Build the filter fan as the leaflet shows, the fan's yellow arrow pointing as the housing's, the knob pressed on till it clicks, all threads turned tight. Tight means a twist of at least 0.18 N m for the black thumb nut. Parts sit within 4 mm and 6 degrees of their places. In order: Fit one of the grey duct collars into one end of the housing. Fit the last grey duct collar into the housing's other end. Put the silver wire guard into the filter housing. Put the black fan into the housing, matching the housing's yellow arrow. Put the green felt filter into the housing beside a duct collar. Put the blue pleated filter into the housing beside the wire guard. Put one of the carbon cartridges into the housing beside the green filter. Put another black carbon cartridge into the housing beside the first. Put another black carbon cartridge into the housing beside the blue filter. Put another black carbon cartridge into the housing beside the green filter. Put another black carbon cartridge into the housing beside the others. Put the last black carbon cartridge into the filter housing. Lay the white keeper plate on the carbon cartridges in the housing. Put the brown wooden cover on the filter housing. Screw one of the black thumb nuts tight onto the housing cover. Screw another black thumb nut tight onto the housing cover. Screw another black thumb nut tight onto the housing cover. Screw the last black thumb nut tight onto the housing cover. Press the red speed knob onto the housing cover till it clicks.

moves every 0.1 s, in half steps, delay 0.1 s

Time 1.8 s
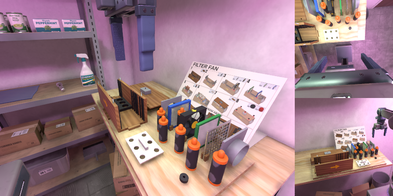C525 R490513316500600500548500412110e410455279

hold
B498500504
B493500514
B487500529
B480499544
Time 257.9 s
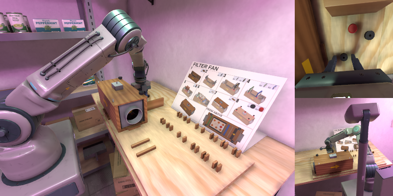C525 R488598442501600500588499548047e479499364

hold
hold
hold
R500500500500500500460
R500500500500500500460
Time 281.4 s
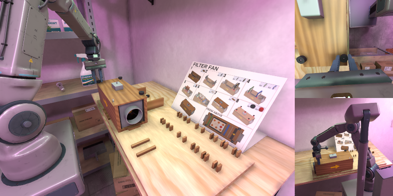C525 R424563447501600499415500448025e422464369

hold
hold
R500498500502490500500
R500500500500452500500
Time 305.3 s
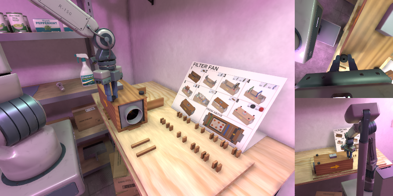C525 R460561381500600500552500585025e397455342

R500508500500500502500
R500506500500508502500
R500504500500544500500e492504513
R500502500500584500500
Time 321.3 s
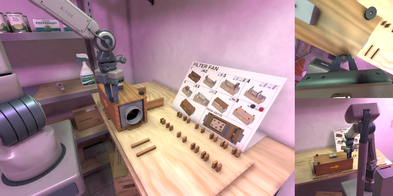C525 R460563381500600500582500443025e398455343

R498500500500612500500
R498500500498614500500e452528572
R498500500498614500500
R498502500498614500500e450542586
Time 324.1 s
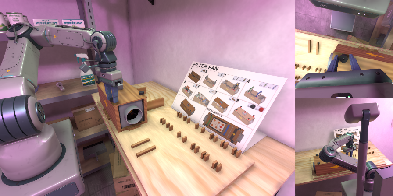C525 R460563381500600500421500561035e375499404

R500498500502386500500
R500498500500388500500e502432436
R500498500500388500500
R500500500500386500500e513434429
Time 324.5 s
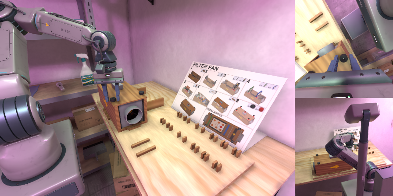C525 R460563381500600500402500483035e375484391

R500500500500386500500
R500500500500388500500e524440423
R500498500500388500500
R500500500500386500500e537448418
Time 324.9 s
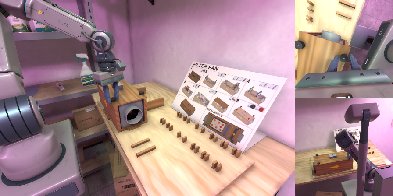C525 R460563381500600500446500416035e379470375

R500500500500386500500
R500500500500388502500e545460421
R500498500500388502500
R500498500500388500500
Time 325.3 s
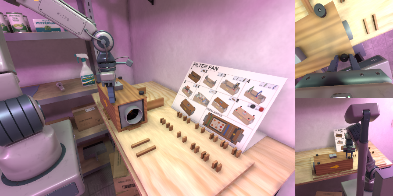C525 R460563381500600500526500404035e387460358

R500500500500386500500e542478439
R498500500500386500500
R500500500500388500500
R500500500500388500500
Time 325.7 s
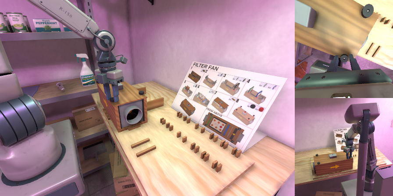C525 R460563381500600500589500455035e397455344

R500500500500388500500e516496482
R500500500500388500500
R500500500500386500500
R500500500500386500500
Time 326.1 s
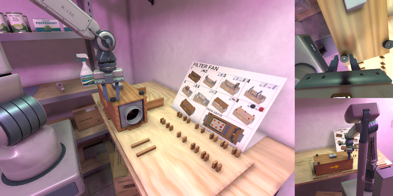C525 R460563381500600500594500534035e401454339

R500500500500386500500
R500500500500388500500
R500500500500388500500
R500498500500394500500
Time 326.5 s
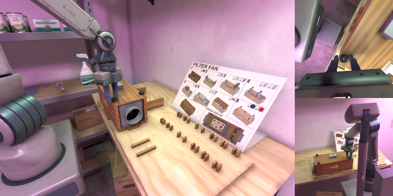C525 R460563381500600500538500592035e404454337

R500498500500432500500
R500500500500474500500
hold
hold
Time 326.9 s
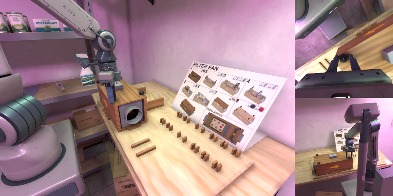C525 R460563381500600500498500600035e404454336

R500500498500500500465
hold
hold
hold
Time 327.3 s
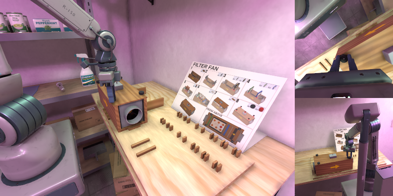C525 R460563381500600500498500600024e404454336

R500500502500508500500
R500500502500548500500e491502507
R500500502500588500500
R500500502500610498500
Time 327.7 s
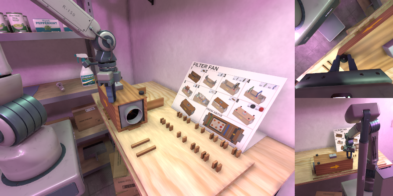C525 R460563381500600500520501598024e404454336

R500500500500614498500
R500500500500614500500
R500500500500614500500e491500511
R500500500500614500500
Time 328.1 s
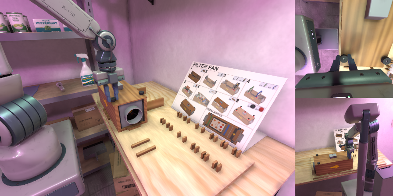C525 R460563381500600499586500552024e402454338

R498500500500614500500
R498500500500614500500e482502518
R498500500500614500500
R498500500500614500500e472506533
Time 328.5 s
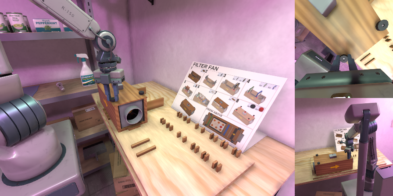C525 R460563381500600500596500471024e400454341

R496500499500614500500
R496500499500614500500
R496500499500612500500e453520564
R496500499500614500500
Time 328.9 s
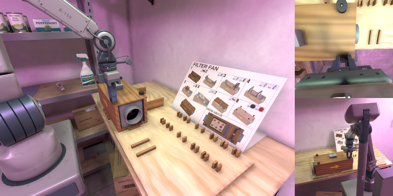C525 R460563381500600500544500410024e394456348

R496500499498614500500
R496500499500614502500e451544584
R496502499500614500500
R496502499500614500500
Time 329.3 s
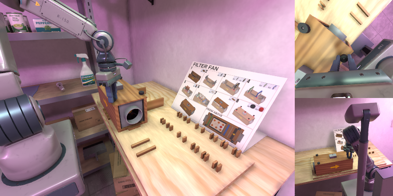C525 R460563381500600500463500407024e384463365

R498502500500614500500e466560586
R498502502500614500500
R498502502500612500500
R498502502500612500500e484572577
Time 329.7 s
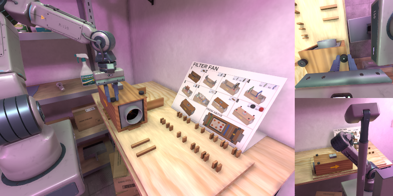C525 R460563381500600500406500465024e377476382

R498502502500614500500
R500502500500614500500
R500502500500614500500e500578564
R500502500498614500500
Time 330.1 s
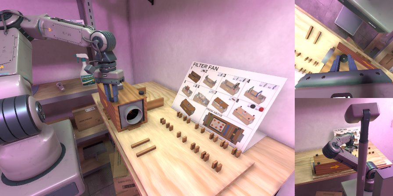C525 R460563381500600500411500545024e374490397

R500502500498606500500
R500502500500568500500
hold
hold
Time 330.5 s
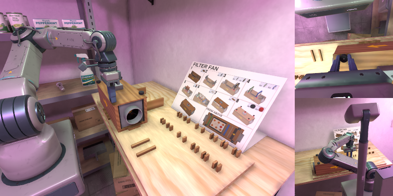C525 R459563381500600500453500588024e375503407

hold
R500502500500500500512
hold
hold
hold
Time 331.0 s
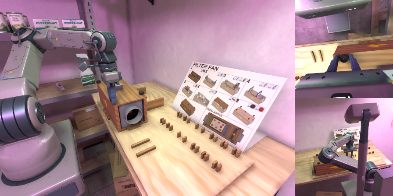C525 R460563381499600500454500589036e376503407

R500498500500476500500e497492494
R500498500500436500500
R500500500500408500500
R500500498500398500500e494436453
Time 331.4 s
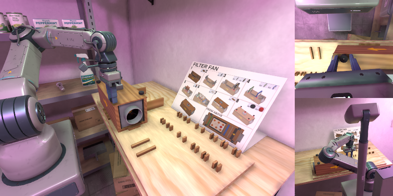C525 R460563382500600500436500577036e375500405

R500500498500398500500
R500498500500398500500
R500498500500396500500e506438440
R500498500500396500500
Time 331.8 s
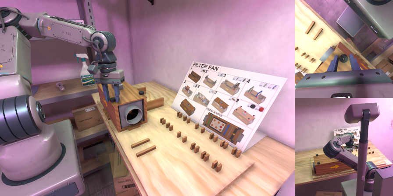C525 R460563381500600500401500513036e374486393

R500500500500398500500
R500500500500398500500e519442432
R500500498500398500500
R500500500500398500500
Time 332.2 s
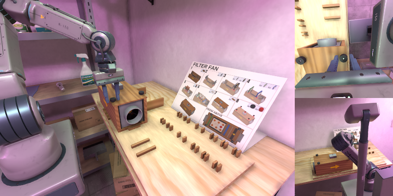C525 R460563381500600500419500442036e377473379

R500500500500398502500e534452428
R500498500500398502500
R500498502500398500500
R500500500500398500500e542466429
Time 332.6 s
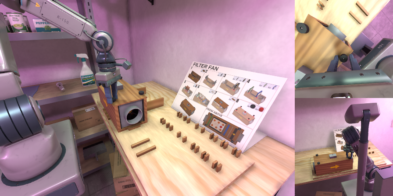C525 R460563381500600500481499402036e384463364

R500500498500398500500
R500500500500398500500
R500500500500398500500e539482447
R500500500500398500500
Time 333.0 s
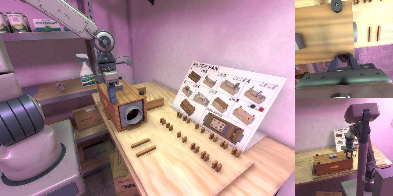C525 R460563381500600500553500415036e393456349

R500500500500422500500
R500500500500462500500
R500500500500490500500
hold
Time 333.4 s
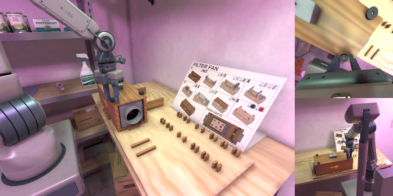C525 R460563381500600500589500455036e399455342

hold
R500498500500500500465
hold
hold
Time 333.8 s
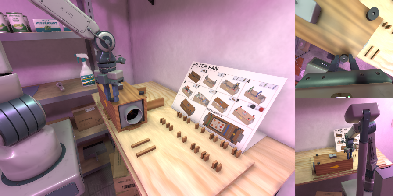C525 R460563381500600500589500455025e399455342

hold
R500500500500526500500e491504511
R500500500500568500500
R500500500500600500500e468512542
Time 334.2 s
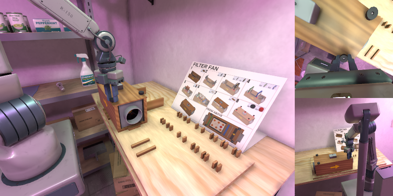C525 R460563381500600500586500450025e398455343

R500500500500610500500
R500500500500612500500e453522568
R500500500500612500500
R500500500500612500500
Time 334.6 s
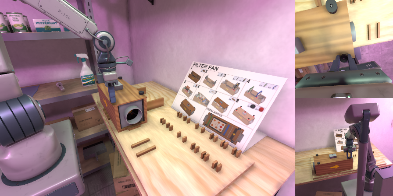C525 R460563381500600500528500404025e390458354

R500500500500610500500e453544583
R500500500498610500500
R500500500498610500500
R500500500498612500500e467560584
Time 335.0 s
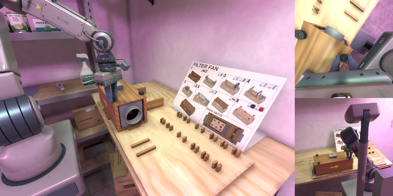C525 R460563381499600500449500414025e381467371

R500500498498612500500
R500500498498610500500
R500502498500610500500e484572575
R500502498500588500500
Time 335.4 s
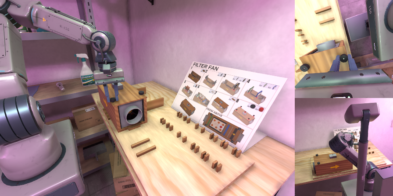C525 R460563381500600500403500478025e376479387

R500502498498546500500
hold
hold
R500502498500516500500
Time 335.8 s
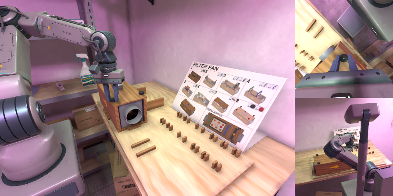C525 R460563381500600500401500517025e375487394

R500502498500528500500
R500502498498522500500
hold
hold
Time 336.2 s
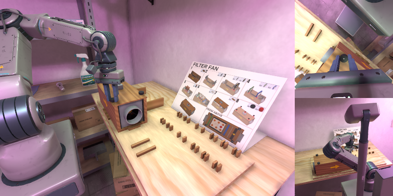C525 R460563381500600500404500529025e374490396

R500500498500514500500
R500500498500526500500
R500500500500522498500
hold
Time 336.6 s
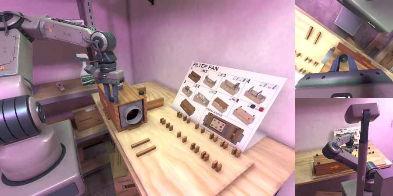C525 R460563381499600500408500539025e374491398

hold
R500500500500514500500
R500500500500526500500
R502500500500522500500
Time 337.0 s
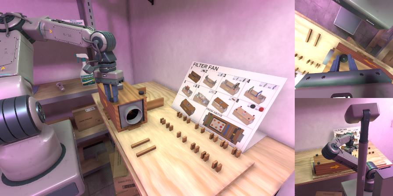C525 R460563381500600500411500545025e374493399

hold
hold
R500500498500514500500e500514512
R500500498500526500500
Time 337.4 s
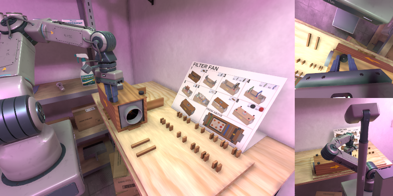C525 R460563381500600500416500554024e374494400

R500500498500522500500
hold
hold
R502500500500504500513
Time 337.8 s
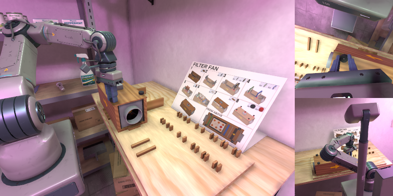C525 R460563381500600500422500563024e374497402

hold
hold
hold
hold
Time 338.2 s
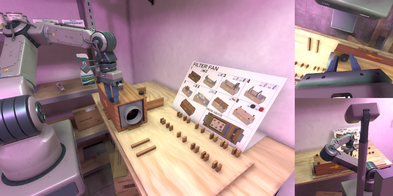C525 R460563381500600500423500564037e375497402

hold
R500482498500500500508
R500464500
R501460508500494500500
R505468521500488500500
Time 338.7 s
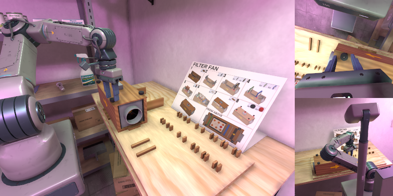C525 R460560381500600500423500564045e374496401

R514482546500472500500
R523494574500456500500e510490497
R528500594500444500500e518490500
R529502603500438500500e526488501
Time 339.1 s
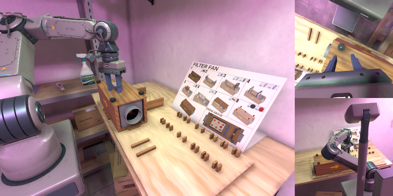C525 R462555391500600500412500548045e375493400

R531500605502436500500e534486502
R530500607502436500500
R532500607502436500500
R530500607502436500500
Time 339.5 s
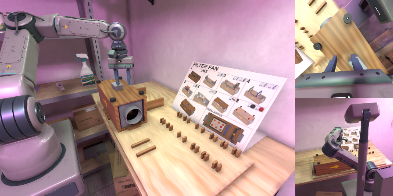C525 R469555413500600499400500504045e382491401

R531500605502438500500
R533502605502436498500
R533508605502432498500
R531516601502428500500
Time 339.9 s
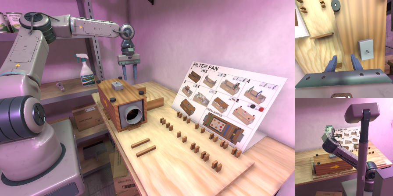C525 R475555435500600499409500459045e393492404

R526528590500424500500
R524542580500428500500
R521564569502454500500
R521582557
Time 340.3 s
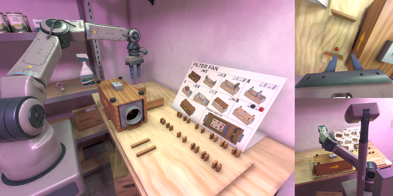C525 R481561454500600499442499418045e405498409

R515598540
R509600525
R505582511
R502558502
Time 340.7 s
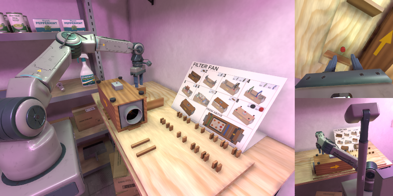C525 R484580464500600500449500414045e411510416

R500530498
hold
hold
hold
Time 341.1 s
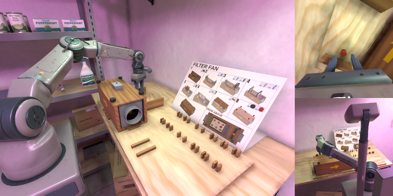C525 R484588464500600500449500414045e411513417

hold
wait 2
R502514500
R502528500
R502536500
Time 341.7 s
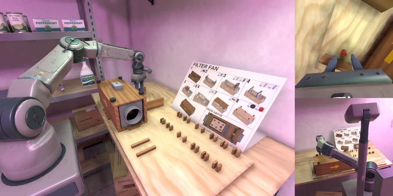C525 R484590464500600500449500414045e411514417

R500534500
R500530498
R500526498
R500516500
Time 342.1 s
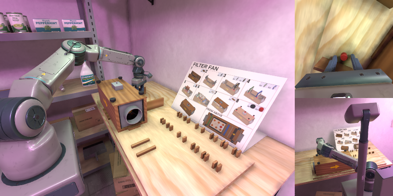C525 R484597464500600500449500414045e411517419

hold
hold
hold
R500500500500500500460
R500500500500500500460
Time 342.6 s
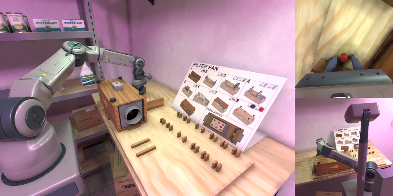C525 R484598464500600500449500414045e411518419

R500500498500500500464
hold
hold
hold
R500480500
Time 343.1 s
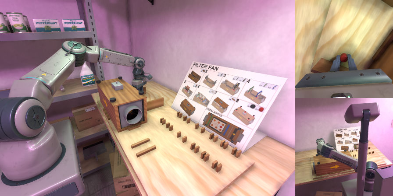C525 R484598464500600500449500414023e411518419

R500456500500498500500
R500424500500488500500
R500404500500474500500
R500392500500468502500
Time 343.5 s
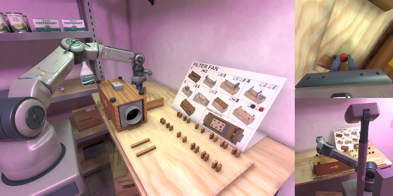C525 R484590464500600500452500412023e411514418

R500390498498466502500
R499390496498464500500
R495392489500460500500
R485396474500456500500
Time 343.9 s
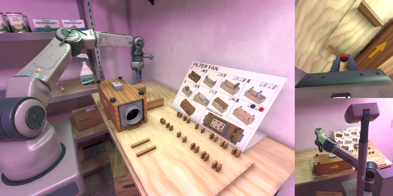C525 R484567464500600499475499403023e413504413

R475406456500454500500
R460428436500456500500e455424446
R450450421500460500500
R445472412500464502500
